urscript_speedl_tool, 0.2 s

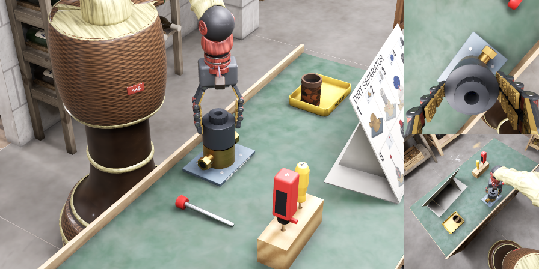R 11 972 1416, 0 100 -1, -100 0 -9, 85. Camera 1102, -2 58 81, 100 3 0

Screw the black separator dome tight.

speedl(in_tool([-0.002, -0.001, 0.001, 0.01, 0.00, 0.49]), a=5)
rq_move(119)
